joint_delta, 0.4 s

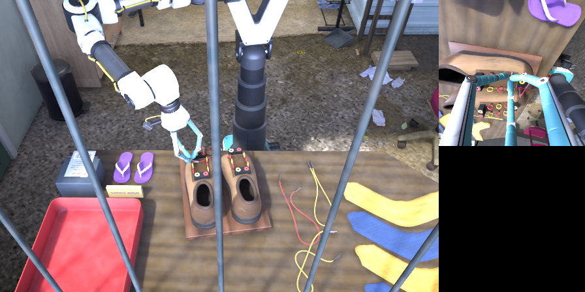R joints 95 74 -108 106 -85 68 52, 458 -299 922, 6 19 -98, -93 37 1, 4, tips 0 -16 199, 3 0 198, -6 0 198. Torso joints 396. Base. Camera 1298 -305 1835, -69 8 -72, 14 99 -2

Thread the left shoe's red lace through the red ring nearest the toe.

R465551508474589437457496t500501499i494499497m507499498 B500500500
